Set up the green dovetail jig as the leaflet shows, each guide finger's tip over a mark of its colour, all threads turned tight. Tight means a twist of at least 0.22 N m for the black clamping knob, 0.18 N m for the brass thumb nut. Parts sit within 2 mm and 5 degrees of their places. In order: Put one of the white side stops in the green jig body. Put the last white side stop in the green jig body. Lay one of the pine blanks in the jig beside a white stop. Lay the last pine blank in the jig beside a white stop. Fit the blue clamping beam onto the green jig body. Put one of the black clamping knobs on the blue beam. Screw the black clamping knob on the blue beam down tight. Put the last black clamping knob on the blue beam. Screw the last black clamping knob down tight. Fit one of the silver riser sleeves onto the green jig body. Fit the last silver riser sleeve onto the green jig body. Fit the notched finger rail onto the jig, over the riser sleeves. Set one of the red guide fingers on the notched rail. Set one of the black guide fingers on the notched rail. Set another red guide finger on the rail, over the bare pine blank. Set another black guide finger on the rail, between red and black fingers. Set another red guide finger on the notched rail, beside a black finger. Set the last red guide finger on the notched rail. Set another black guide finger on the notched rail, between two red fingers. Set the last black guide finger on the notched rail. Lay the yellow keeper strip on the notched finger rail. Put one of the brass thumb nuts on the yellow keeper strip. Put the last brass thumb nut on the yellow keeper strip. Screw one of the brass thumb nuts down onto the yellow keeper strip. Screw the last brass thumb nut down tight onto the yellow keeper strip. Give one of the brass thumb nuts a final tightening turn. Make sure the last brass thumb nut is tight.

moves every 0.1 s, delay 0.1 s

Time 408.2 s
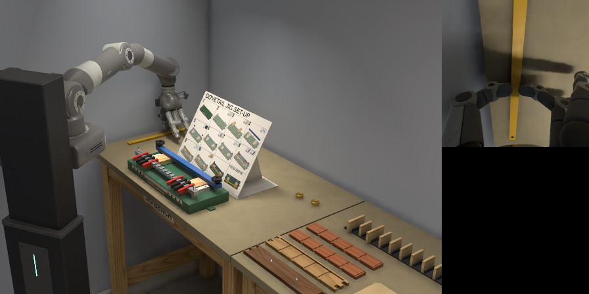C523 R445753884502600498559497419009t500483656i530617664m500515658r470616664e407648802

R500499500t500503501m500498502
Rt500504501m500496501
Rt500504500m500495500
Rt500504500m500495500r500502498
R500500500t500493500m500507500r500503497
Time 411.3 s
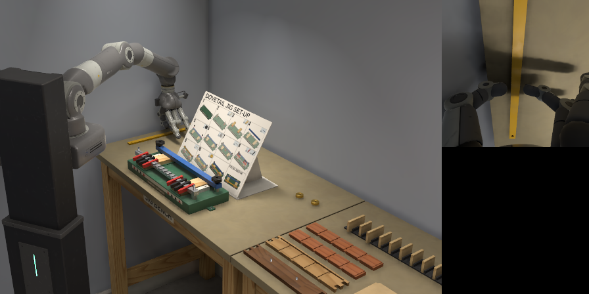C523 R445753884502600497559497419030t500472658i530624657m500525660r470622659e407647802

hold
R500506500
R501512500
R501512500
R501509500
R500507499
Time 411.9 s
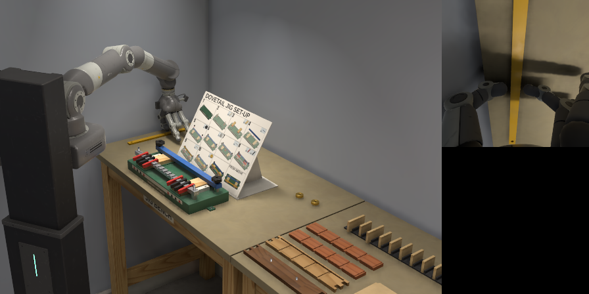C523 R445757884502600497559497419030t500472658i530624657m500525660r470622659e408651802

R500505500
R500505500t500499500
hold
hold
Rt500504501m500495500r500502498
hold
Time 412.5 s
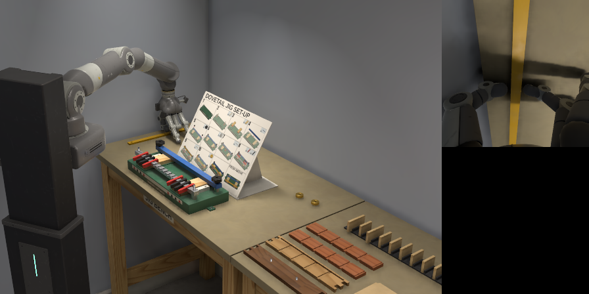C523 R445758884502600498559497419029t500473657i530624657m500525660r470622659e408652802

Rm500495500
Rt500503501m500500501
Rm500501500
Rt500502501
Rt500503501
Rt500503501
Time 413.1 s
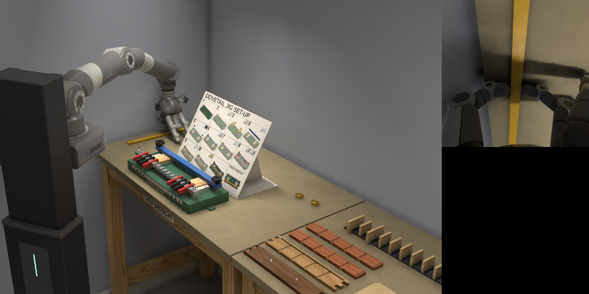C523 R445758885502600498559498419020t500478657i530624657m500522660r470621660e408652802

Rt500503501
R501504498t500503501
Rt500498501
Rt500500499i500498502m500495498r500502498
R501502498i500495504r500500499
R501499498t500501500i500494505m500495498r500499500
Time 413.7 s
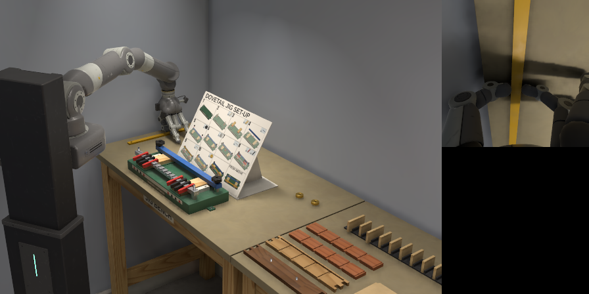C523 R445758885502600498559497419018t500480656i530624657m500521659r470621660e408652802

R500495499t500502500i500494505
R500492500i500496504m500498500r500502498
R500490500t500502500m500498500
R500489500t500502500i500498501m500497500
R500490500t500503500i500502498m500496499r500504497
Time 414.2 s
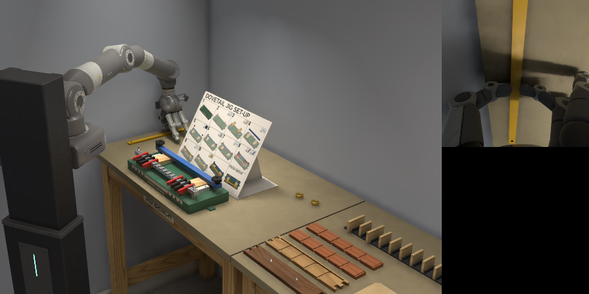C523 R445755884502600498559497419012t500481656i530617663m500517658r470615665e408649802

R500492500t500501501i500508493m500499502r500510492
Rt500503501i500511491m500498502
Rt500503501m500497502
Rt500504501m500496501
Rt500504500m500495500
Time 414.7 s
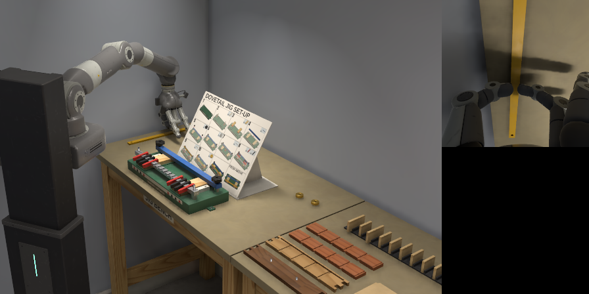C523 R445752884502600498559497419005t500485658i530623659m500513660r470622659e407647802

Rt500498500m500502500
Rt500488500m500512500
Rt500485501m500515500
hold
Rt500494500
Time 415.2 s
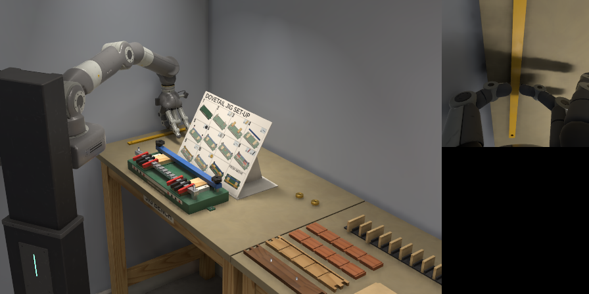C523 R445752884502600498559497419018t500478658i530625657m500520660r470623659e407647802

hold
hold
hold
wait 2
R500497500
R500496500
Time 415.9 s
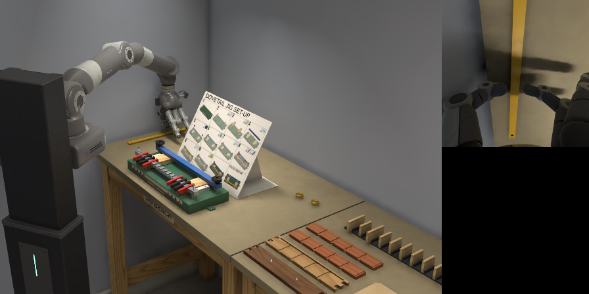C523 R445752884502600498559497419030t500472658i530625657m500525660r470623659e407647802

R500500499
R500505499
hold
R500502500
R500500500
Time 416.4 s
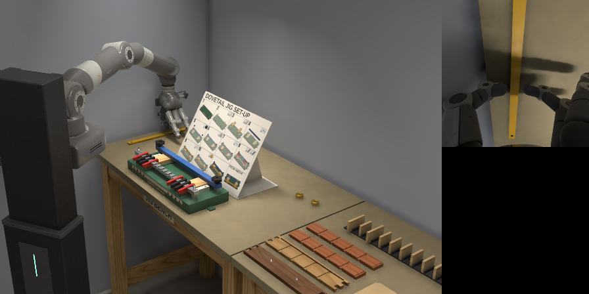C523 R445753884502600498559497419030t500472658i530625657m500525660r470623659e407647802

hold
R500501500
R500506500
R500511500
R501512500
R500510501
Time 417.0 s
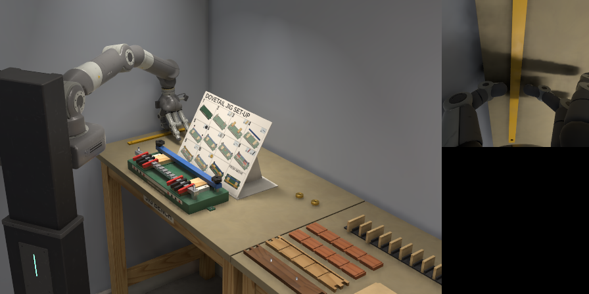C523 R445756884502600497559497419030t500472658i530625657m500525660r470623659e407650802

R500508500
R500505500
hold
hold
Rt500504501m500496500
Rt500505501m500495500
